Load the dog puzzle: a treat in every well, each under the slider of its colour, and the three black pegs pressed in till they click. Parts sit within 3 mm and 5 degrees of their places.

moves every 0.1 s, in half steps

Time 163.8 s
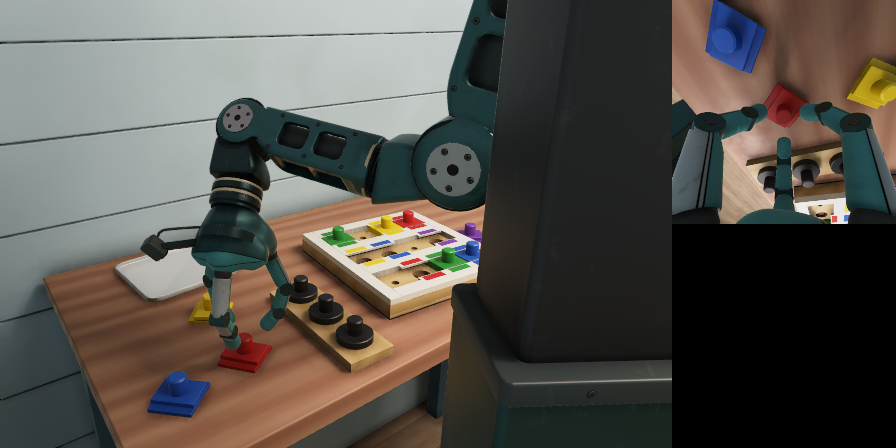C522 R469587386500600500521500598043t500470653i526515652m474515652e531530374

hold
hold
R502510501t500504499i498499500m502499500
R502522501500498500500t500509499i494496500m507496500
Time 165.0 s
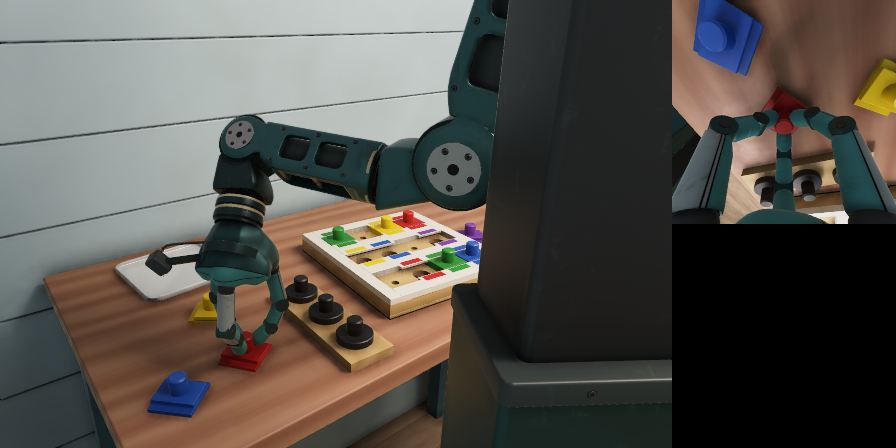C522 R469592386500600500521500598016t500484651i514508651m486508651e532530374

R502472501500514500500i483490491
R505460504500524500500t500514493i483490490m517490490
R511454506500534500500
R517454510500538500500
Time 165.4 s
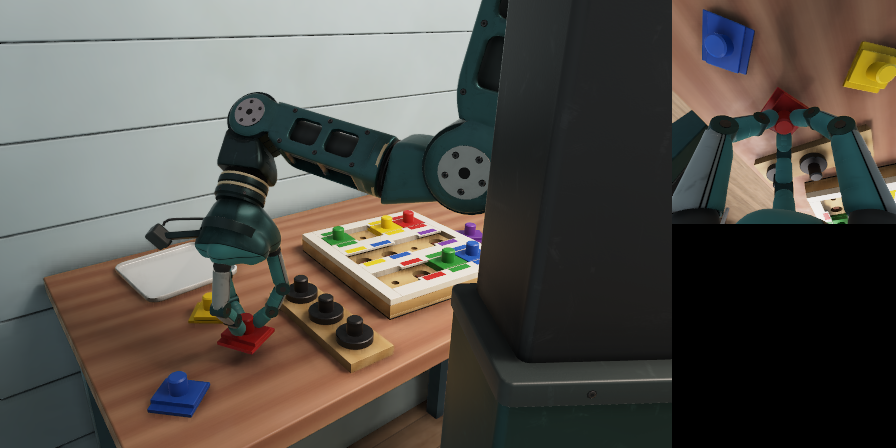C522 R470584387500600500538500593016t500484651i514508651m486508651e535531372

R521460515500538500500i482490489
R526468519500538500500
R531476523500540500500
R532484524500540500500
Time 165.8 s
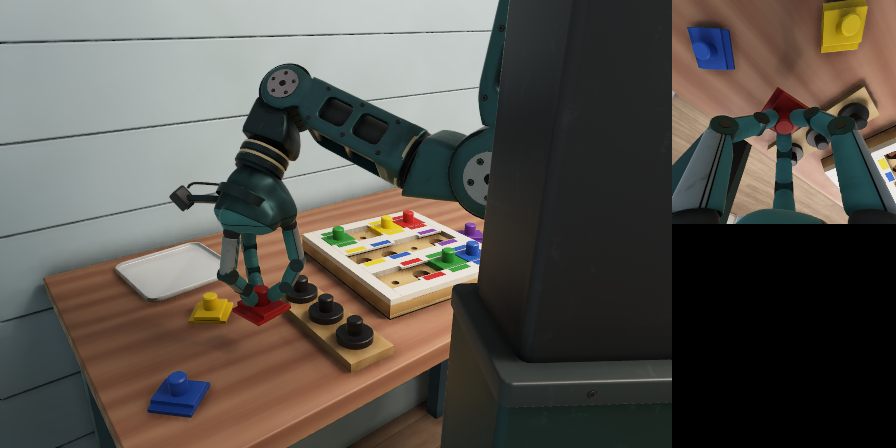C522 R475577391499600500563501578016t500484651i514508651m486508651e541532370

R534490525501538498500
R534496525501538498500
R532498524500538500500
R532500524500538500500
